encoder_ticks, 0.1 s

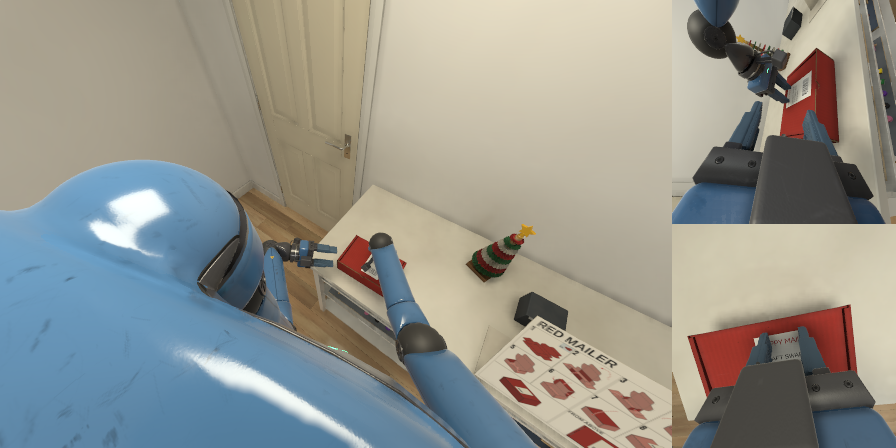R joints -43 34 47 -17 -64 47, 565 157 92, 40 1 -92, 2 -100 0, 40. L joints 54 -5 88 -105 104 7, 398 296 170, 59 -78 -22, -37 -1 -93, 60. Torso joints 845. Base. Camera 87 44 913, 48 36 -80, 60 -80 0
1559,2440,2580,1855,1318,2580,40,2657,1989,3051,850,3232,2125,60,845,0,0,2048

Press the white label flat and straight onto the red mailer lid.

1560,2444,2558,1857,1332,2583,40,2654,1993,3046,850,3229,2126,60,845,0,0,2048
